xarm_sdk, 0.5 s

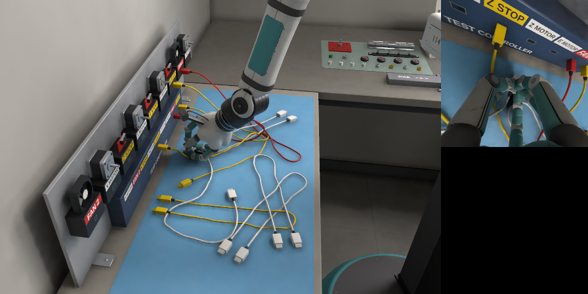R 681 -210 21, 54 -39 -74, -75 -63 -20, 8, tips 0 -9 143, 7 -1 141, 7 9 144, -3 16 145, -12 -11 145. Camera 723 708 688, -10 -80 -59, -99 14 -1
arm.set_servo_cartesian([681.1, -210.4, 20.6, -164.7, -39.4, -59.5])
arm.set_gripper_position(45)
arm.move_thumb(0.0, -9.0, 143.3)
arm.move_index(6.9, -1.4, 141.4)
arm.move_middle(6.6, 9.1, 143.9)
arm.move_ring(-3.3, 16.1, 144.5)
arm.move_little(-11.7, -10.6, 144.9)

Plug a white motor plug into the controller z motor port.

arm.set_servo_cartesian([681.8, -210.8, 34.0, -164.6, -39.5, -59.5])
arm.set_gripper_position(42)
arm.move_thumb(0.0, 7.2, 131.6)
arm.move_index(-13.3, 4.7, 125.3)
arm.move_middle(-9.0, -12.1, 123.6)
arm.move_ring(7.7, -11.4, 124.0)
arm.move_little(14.3, 6.4, 123.9)
